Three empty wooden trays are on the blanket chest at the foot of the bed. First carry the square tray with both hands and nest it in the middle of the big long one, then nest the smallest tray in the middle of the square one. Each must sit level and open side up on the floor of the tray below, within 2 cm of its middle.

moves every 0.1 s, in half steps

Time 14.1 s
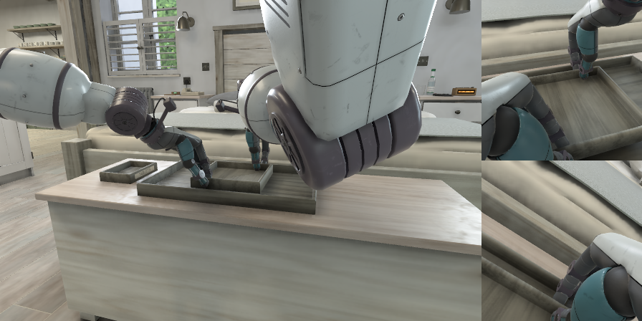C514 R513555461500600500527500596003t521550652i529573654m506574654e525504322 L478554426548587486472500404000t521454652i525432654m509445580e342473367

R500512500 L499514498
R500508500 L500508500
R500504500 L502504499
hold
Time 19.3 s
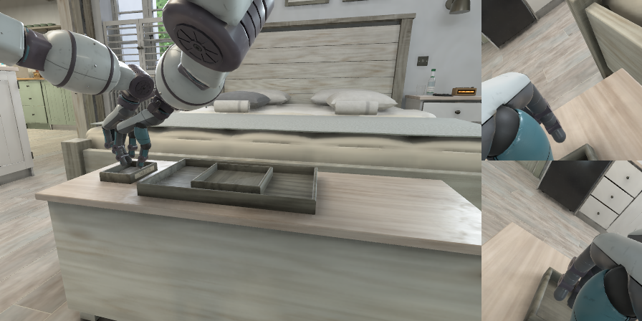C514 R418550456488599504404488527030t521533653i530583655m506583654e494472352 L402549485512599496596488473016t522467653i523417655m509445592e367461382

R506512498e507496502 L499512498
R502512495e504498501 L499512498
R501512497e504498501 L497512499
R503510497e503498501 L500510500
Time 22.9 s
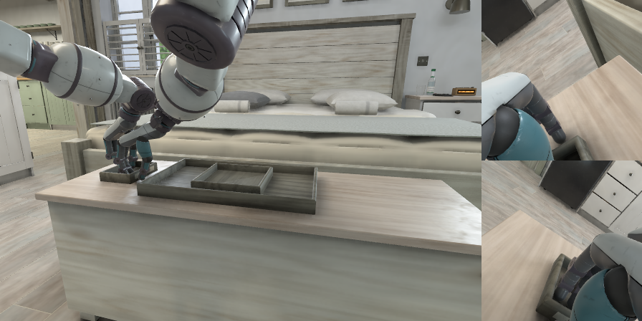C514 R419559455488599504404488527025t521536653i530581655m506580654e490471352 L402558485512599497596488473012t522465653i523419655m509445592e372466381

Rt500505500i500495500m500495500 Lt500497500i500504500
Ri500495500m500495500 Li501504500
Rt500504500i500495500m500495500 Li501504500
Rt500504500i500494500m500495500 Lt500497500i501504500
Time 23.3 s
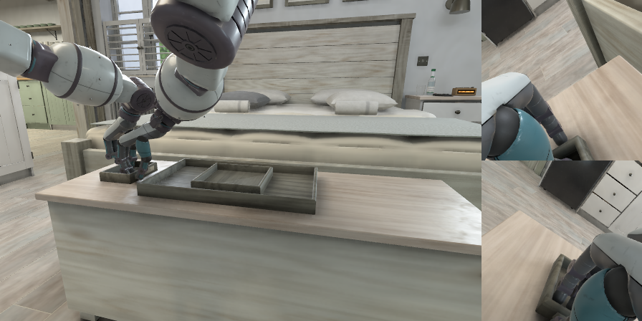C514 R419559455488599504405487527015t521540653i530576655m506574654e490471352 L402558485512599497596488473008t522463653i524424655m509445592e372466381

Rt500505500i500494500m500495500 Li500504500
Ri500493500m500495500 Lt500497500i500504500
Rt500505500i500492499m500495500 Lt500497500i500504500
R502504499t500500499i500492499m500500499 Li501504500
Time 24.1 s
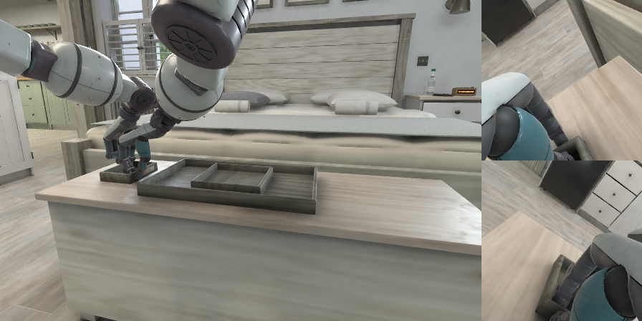C514 R419559455488599504405487527003t521546653i530569655m506570654e490471352 L402558485512599497596488473000t522456654i524426655m509445592e371466381

Lt500494500
Rt504529488 Lt500494500
Lt500497499i500502500
Lt501485495i502513496m500501498
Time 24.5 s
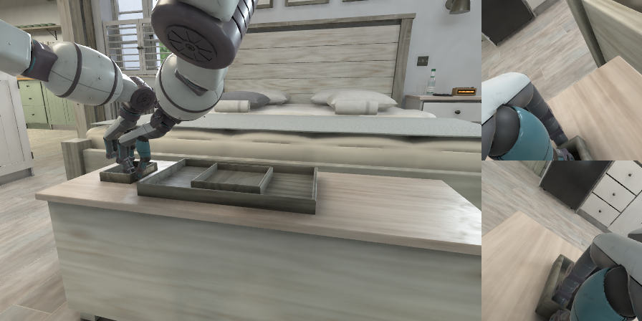C514 R419559455488599504405487527003t522546653i530569655m506570654e490471352 L402558485512599497596487473000t522454654i524427655m509445592e371466381

Lt502475489i504524490m500501496
Lt504468485i506530486
Li505528487m500500496
R500496500 L498496501t503469486i505528487m500500496
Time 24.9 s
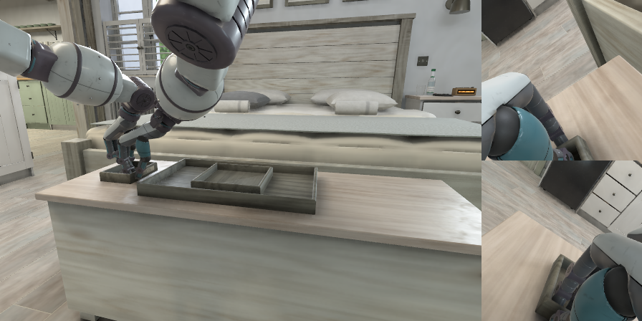C514 R419559455488599504405487527003t522546653i530569655m506570654e490471352 L402558485512599496596487473000t522452653i525429654m509446587e371466381

R500484500 L498484501m500500496
R502462499 L499462503m500500496
R504438499e561476510 L503438501
R523426492e589466511 L520426495m500500496
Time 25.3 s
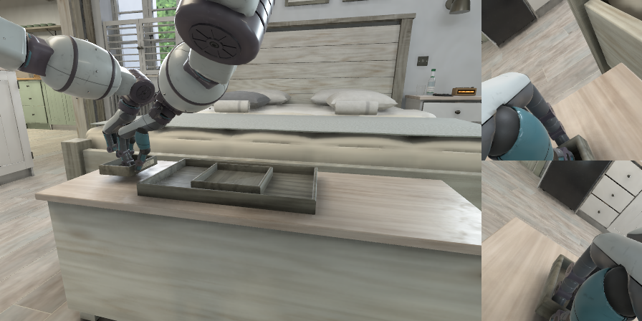C514 R420551455488599504405488527003t522546653i531569655m506570654e497470353 L403551485512599497596488474000t523452653i526429655m509446583e368464382

R547426483e609472502 L547426488
R577446477 L574446480
R594470471 L593470474m500499498
R603490468 L600490471e546502509
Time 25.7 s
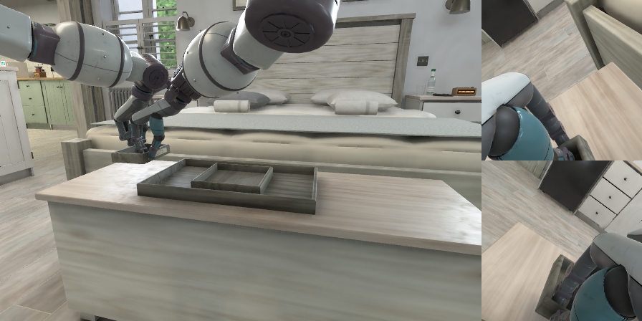C514 R434543451489599504404488527003t522546653i531569655m506570654e519466351 L418542480512599497596488474000t523452653i526429655m509445580e370461383

R605496467 L604496470e554502509
R605496467 L604496470e558504507
R605496467 L604494470e563506503
R604498465 L604496470e565506503
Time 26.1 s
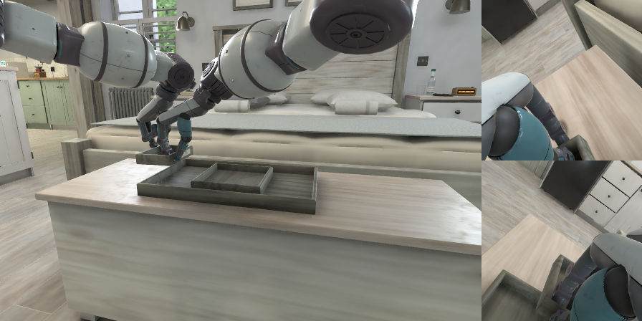C514 R455543444488599504405488527003t522546653i531569655m506570654e539468344 L438542474512599496596488474000t523452653i526429655m509445579e381462384

R605498467 L604496472e570504501
R607498466 L604498470t503469487i503529487m500499500e572504500
R605496467 L602496470e573502497
R604498465 L602496470e577502496
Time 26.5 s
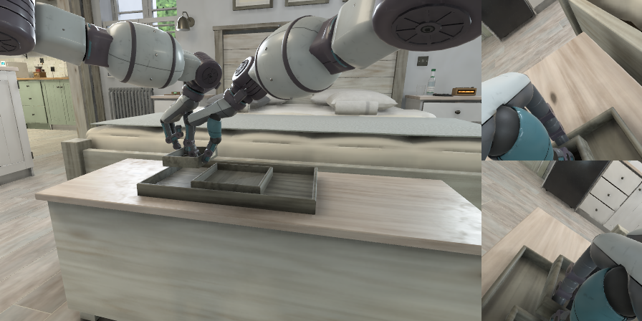C514 R476542438488599504405488527003t522546653i531569655m506570654e554468335 L459542467512599496596487474000t523452653i526429655m509444579e395463384

R602498466 L604496470e580500493
R605498467 L602496470e583498490
R603498468 L600498471e586496486
R593502469 L591500474502500499500
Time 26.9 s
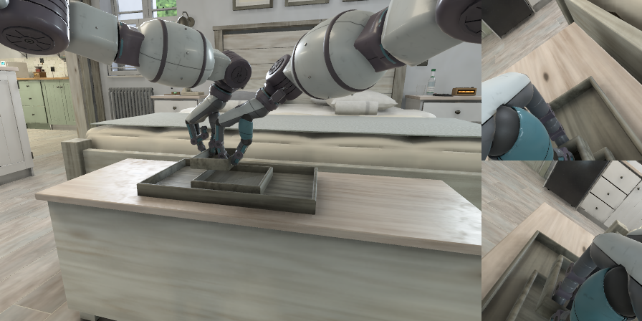C514 R496542432488599504405487527003t522546653i531569655m506570654e567467326 L479542461512599496596487473000t522452653i526430655m509444579e411463383

R578508475 L577506479
R553514481 L552512486
R530518489 L530518494
R511516494e503500497 L510514499
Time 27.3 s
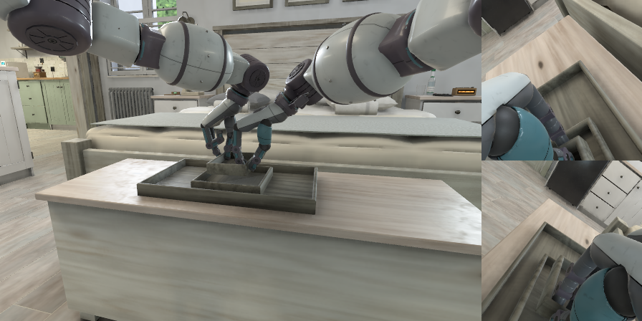C514 R505546429488599503405487527003t522546653i531569655m506570654e571468321 L489545458512599496596487474000t522452653i526430655m509444579e423464379

hold
hold
R500498500 L497496503
L497498503
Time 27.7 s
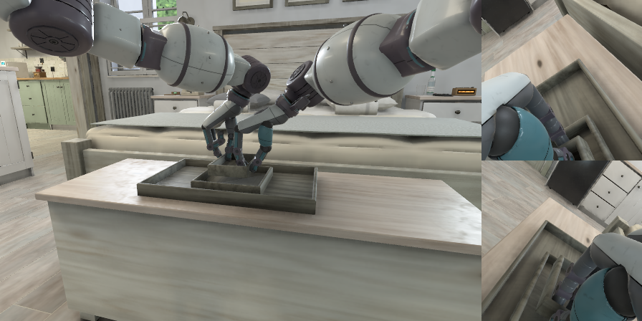C514 R506546429488599503405487527003t522546653i531569655m506570654e572468321 L489545458512599496596487473000t522452653i526430655m509444579e424464379

R500502500 L497502503
R500510500 L494510502
R497522499 L494520502t505469487
R496528499 L492526503
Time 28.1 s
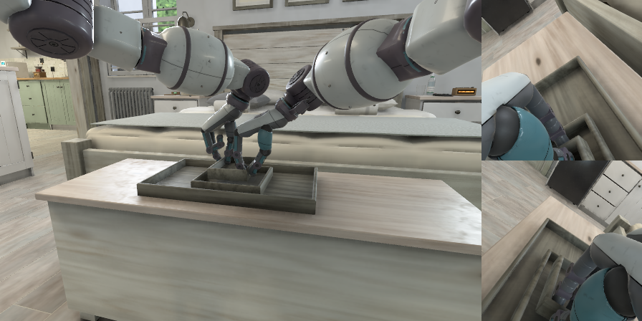C514 R505549429488599503405488527003t522546653i531569655m506570654e571469321 L488549458512599496596487474000t523452653i526430655m509444579e424465378

R496528501 L495526504
R498524501 L495522504
R499520498 L497518503
R499516498 L499514503
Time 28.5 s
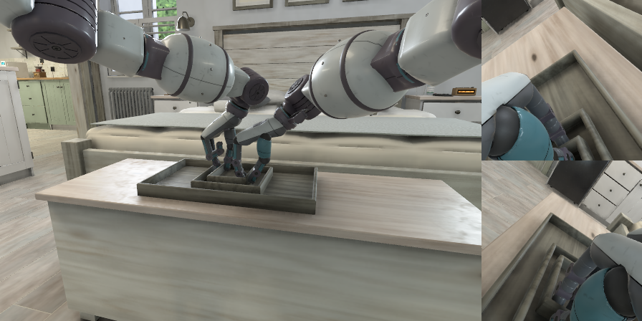C514 R505554429488599503405487527003t522546653i531569655m506570654e568472321 L488554458512599496596487473000t523453653i526430655m509444579e426467377

R500510500 L499510503
hold
hold
Rt502520492i499486494m500492496 L497504503t503478492i502520492
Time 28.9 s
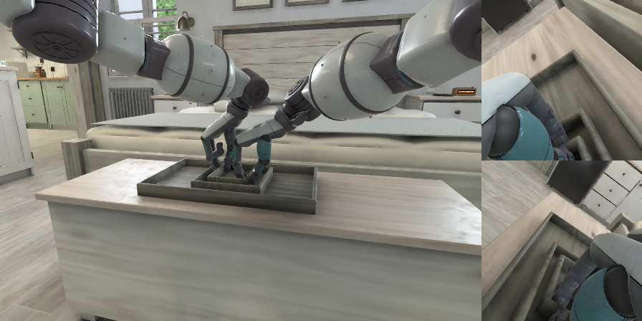C514 R505555429488599503405487527003t522546653i531569655m506570654e568473321 L488554458512599497596487473000t523452653i526430655m509444579e427467376

R500500500t501506498i500496498m500497499 L497502503t501493498i501506498
Rt500499500i500501500m500501500 L497500503t500501500i501500500
R500496500 L498498501i501499500
R500486500t500499500i500501500m500501500 L498488501i500499500
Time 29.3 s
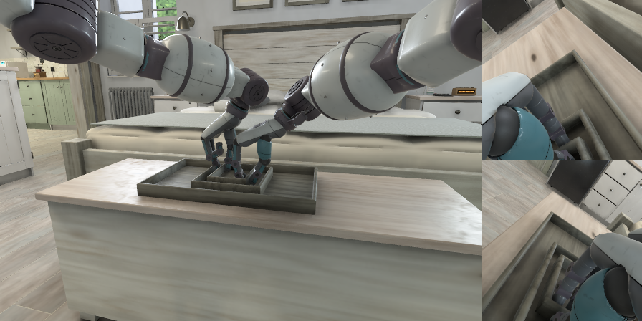C514 R505554429488599503405488527007t521544653i531571655m506572655e568473321 L488553458512599497596487473000t522456654i526428655m509444579e427467377

R500474500e511482500 L498476501t501499500i500499500
R500452500t500497500i500503500m500503500e519472500 L498456501t501502500i500497500
R500434500t500493500i500508499m500507499e523466498 L500440500t500508499i499493500m500501505e477474519
R498416501t500490500i499510499m500510499e527462499 L500422500t499511499i498489500m500502509e473466525
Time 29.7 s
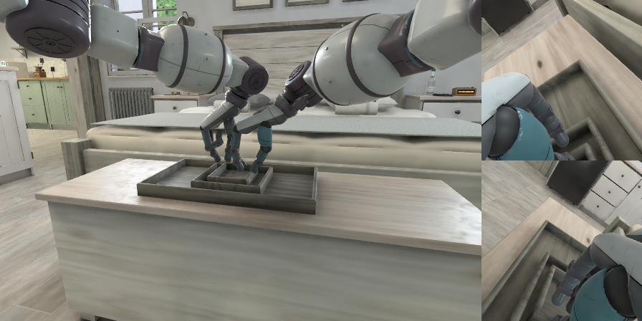C514 R505544429488599504404488527017t521540653i531577654m506577654e571468321 L488544458512599497596488473005t523460654i525423655m509445582e423465379

R500402500t500489500i499511500m500510500e529454498 L501408502t499512499i497488500m500502509e473460525
R502392495t500493500e534452494 L498400501i498493500m500500507e472462523
R511390488e536450487 L492396503m500500505e472460523
R528402471i500501500e547454471 L475402507e459462523
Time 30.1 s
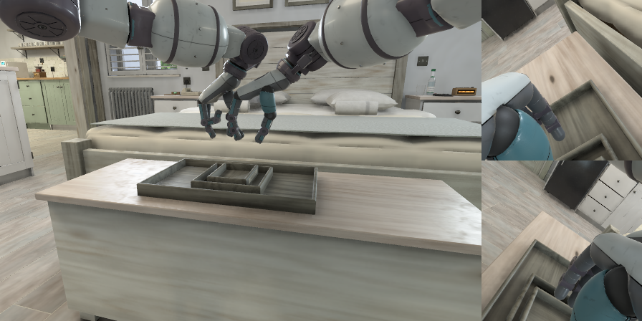C514 R506523427489599504404488527033t521531653i530585655m506585654e578458319 L487524459512599497596488473019t522469653i523414655m509446591e416457384

R545420452e555462453 L453412512i500501500e444452526
R561450434e561474432 L428440517m500500501e425456527
R571474424e561484421 L412462522e416468521
R576498420e557492416 L404490523e417488510
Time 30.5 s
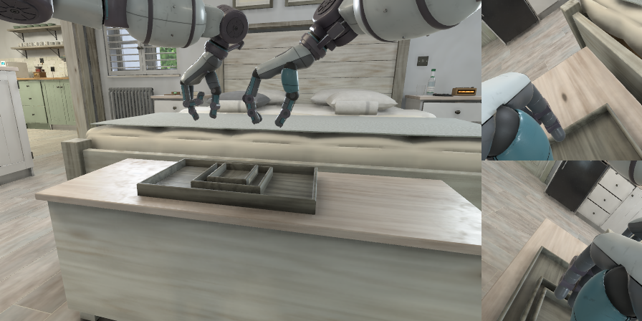C514 R519513414489599504405488527034t521531653i530585655m506585654e590452307 L472513462512599497596488473019t522470653i523415655m509446592e402450388

R573510425e548494419 L409502524e424498506
R558524437e534500435 L422516519
R543532455e522506454 L441524514
R523536475e508510476 L469528509
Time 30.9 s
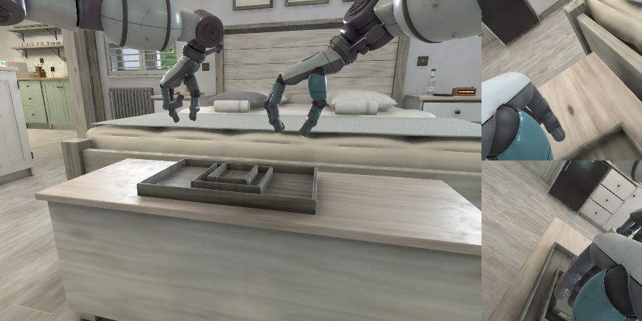C514 R529518402488599504405488527034t521531653i530585655m506585654e598452293 L458516466512599497595487473019t522470653i523415655m509446592e389450389

R510530492 L489526504
R502518499 L498516501
hold
hold
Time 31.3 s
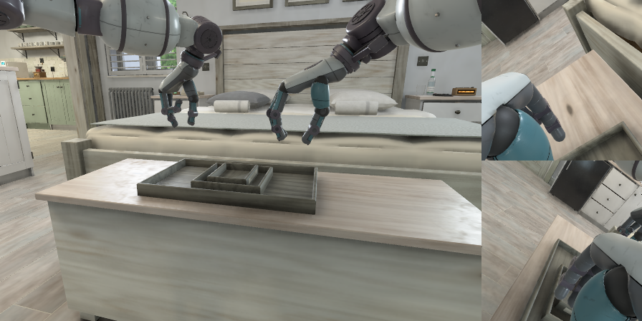C514 R530521402488599503405487527034t521531653i530585655m506585654e598453292 L457519466512599497596487473019t522470653i523415655m509446592e388452388

hold
hold
hold
hold
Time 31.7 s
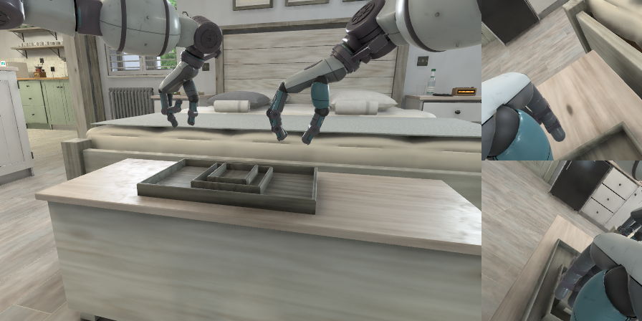C514 R530521402488599503405488527034t521531653i530585655m506585654e598453293 L457519466512599497596487473019t522470653i523415655m509446592e388452388

hold
hold
hold
hold
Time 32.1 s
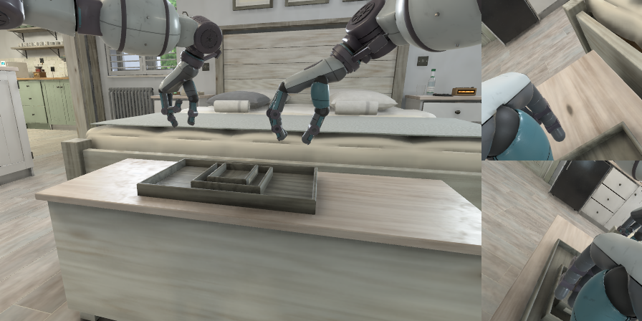C514 R530521402488599503405488527034t521531653i530585655m506585654e598453293 L457519466512599497596487473019t522470653i523415655m509446592e388452388

hold
hold
hold
hold
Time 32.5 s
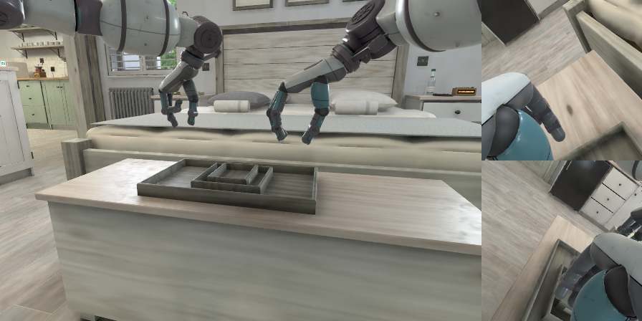C514 R530521402488599503405488527034t521531653i530585655m506585654e598453293 L457519466512599497596487473019t522470653i523415655m509446592e388452388

done
